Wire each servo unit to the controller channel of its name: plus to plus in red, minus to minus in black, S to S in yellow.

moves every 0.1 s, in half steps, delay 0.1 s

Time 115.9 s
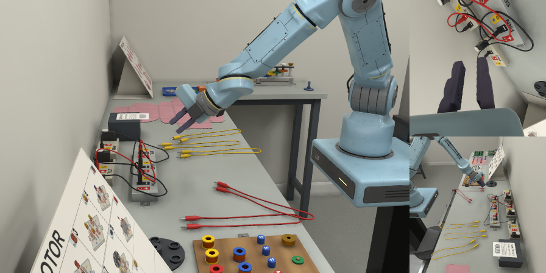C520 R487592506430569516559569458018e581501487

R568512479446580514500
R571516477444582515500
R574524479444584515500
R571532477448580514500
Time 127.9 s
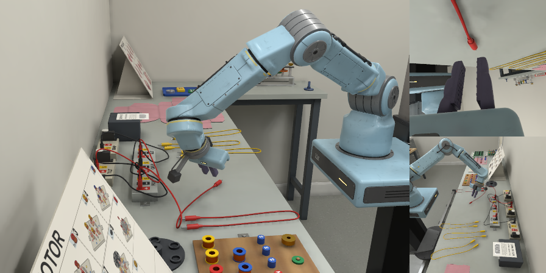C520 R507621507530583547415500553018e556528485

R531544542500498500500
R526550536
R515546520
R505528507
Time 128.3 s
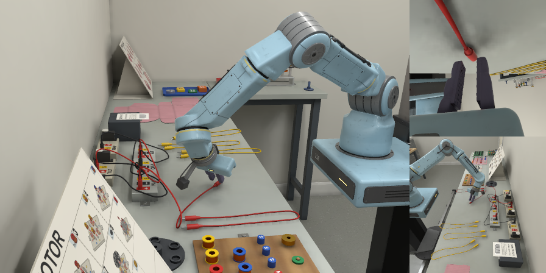C520 R512629514529583548415500552018e555529485

hold
hold
R500500500500500500482
hold
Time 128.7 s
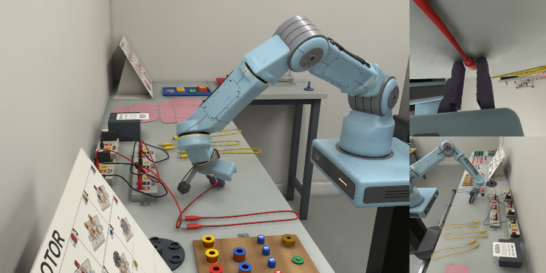C520 R512632514529583548415500552017e554531484

hold
hold
hold
hold
R500488498
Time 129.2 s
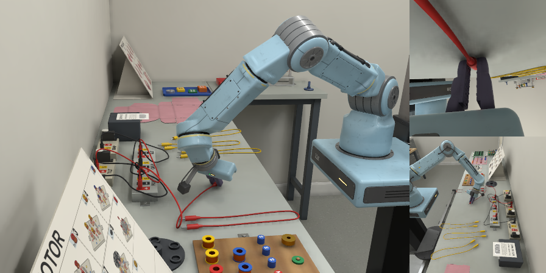C520 R512632514529583548415500552010e554531484

R498470498500494498500
R491446497498468488500
R485426496496438476500
R478426491497420468500
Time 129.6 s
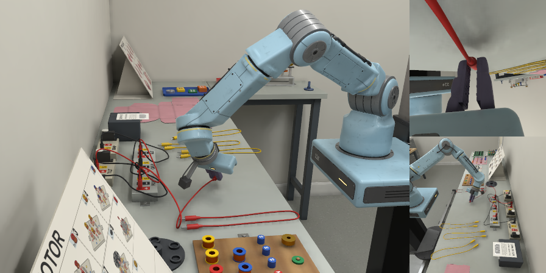C520 R511625514527582550410504543010e556527485

R474434490498412464500
R470446486498408464500
R467452485496408464500
R463458481496406462500
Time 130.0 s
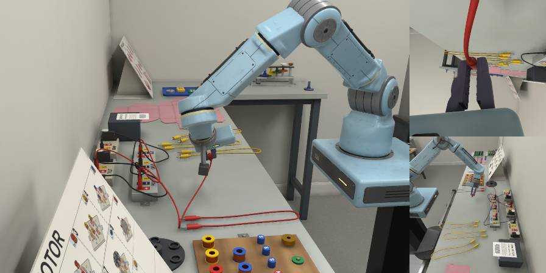C520 R506611512512579561406529480010e561517488

R460462480496406462500
R460466478496406462500
R460472478496408462500
R460476476496408462500
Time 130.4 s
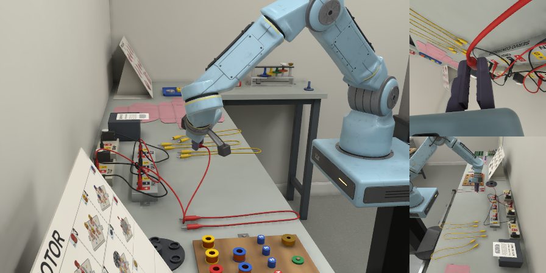C520 R497602507492580559453549427010e563510494

R458478474496406464500
R458480474501406465500
R458482476511408468500
R456484476527412476500
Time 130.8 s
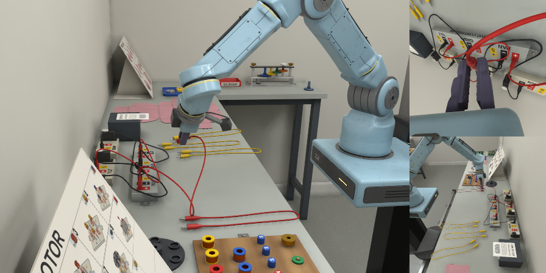C520 R488597501477586546526551418010e561505503

R456484476540412486500
R454486475549412492500
R452488475554414496500e504514473
R449492473554414498500e504512475
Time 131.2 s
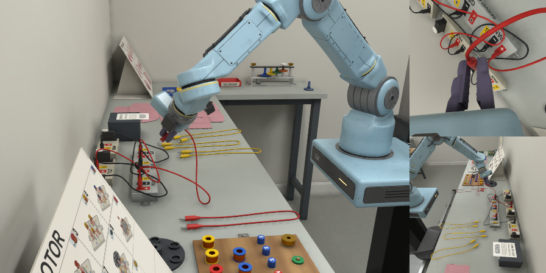C520 R480594497461579547571558460010e560507501

R449494473552414498500
R449496469552414496500
R448502467554412496500
R446506466554412498500
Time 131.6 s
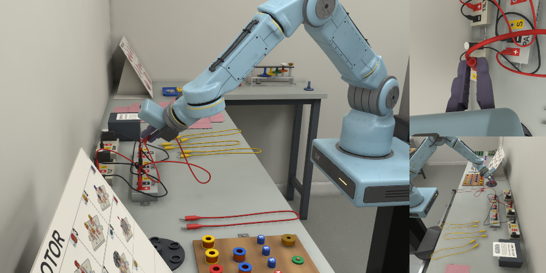C520 R467592490431561538572555542010e561509497

R448510464552414498500
R454516465546424497500
R461520472540434496500e469518521
R457528472536440496500e450522546
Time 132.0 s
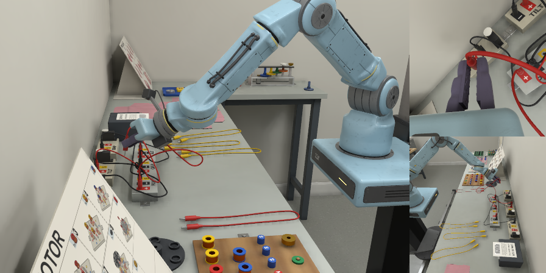C520 R456595482416553511529527592010e559514494

R446546468534442497500e438542544
R446564466528454498500e438564528
R457574472516474500500e447572512
R471570484e464564500
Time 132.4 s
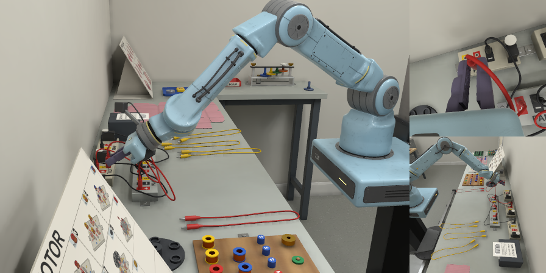C520 R447602476417555492493504600010e547523501

R485552492e477546497
R496530499e488524500
R500512502e496508503
Re498502500
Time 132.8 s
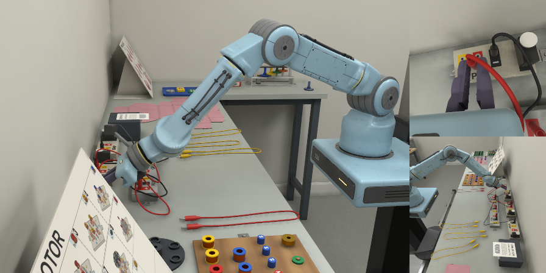C520 R442615473418556488485500599010e542533501

hold
hold
R498502498
R490508498
